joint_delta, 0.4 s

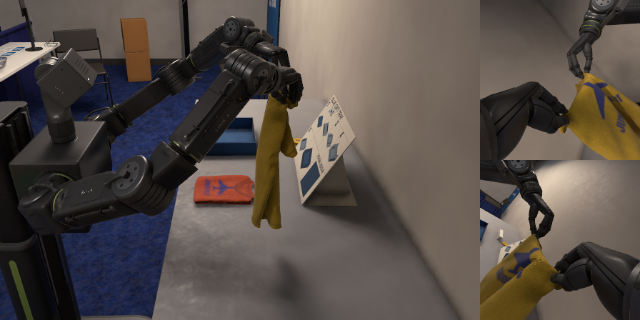R joints 115 28 -65 56 108 -68 -16, 620 -100 487, 31 39 -87, 53 69 50, 0, tips 15 35 104, 18 49 107, 4 46 106, -11 38 102, -23 40 91. L joints 120 24 -77 56 114 -60 -11, 621 40 488, 31 -38 -87, -54 68 -50, 0, tips 13 -32 104, 19 -43 106, 2 -41 106, -11 -38 102, -23 -40 92. Torso joints 609. Base. Camera 483 -1020 808, 3 89 -46, 100 -3 1

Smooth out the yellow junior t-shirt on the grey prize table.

R500501500500500499499500t503535478i497475487m500488492r500501500l500500500 Lt505464478i495525486m502512493r500500500l500500500 B501492500
